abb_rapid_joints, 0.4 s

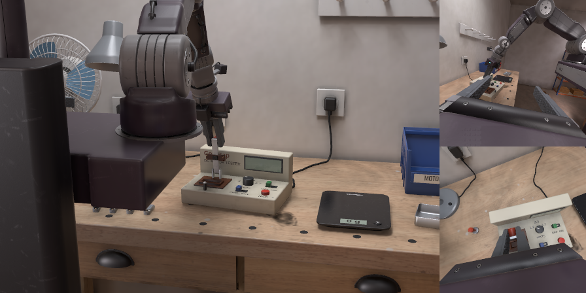R joints -7 57 85 155 -15 37, 609 -152 156, 42 -6 -90, -14 -99 0, 18. L joints 38 66 97 59 95 9, 392 164 275, 12 -99 -7, -99 -11 -9, 110. Torso joints 854. Camera -913 -518 614, 93 22 -29, 22 -97 -1
T_ROB_R: MoveAbsJ [-6.6,56.9,84.7,155.4,-15.1,37.0], vmax, fine, tool0;
T_ROB_R: g_MoveTo 17.9;
T_ROB_L: MoveAbsJ [38.0,66.4,96.8,59.0,94.7,9.2], vmax, fine, tool0;
T_ROB_L: g_MoveTo 110.0;
Set_torso [854.3];

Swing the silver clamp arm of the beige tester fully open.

T_ROB_R: MoveAbsJ [-6.4,57.6,83.6,154.6,-14.8,37.6], vmax, fine, tool0;
T_ROB_R: g_MoveTo 14.8;
T_ROB_L: MoveAbsJ [37.9,66.4,96.8,59.0,94.7,9.2], vmax, fine, tool0;
